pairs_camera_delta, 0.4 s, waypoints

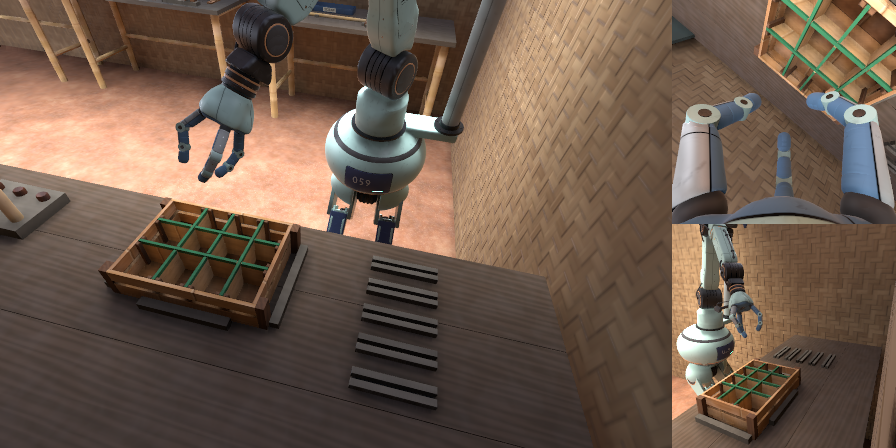R -244 -105 607, -50 82 27, 86 50 7, 59, tips 0 -38 146, 33 19 147, -32 19 147. Base. Camera 1421, 6 -71 -71

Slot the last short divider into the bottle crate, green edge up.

done
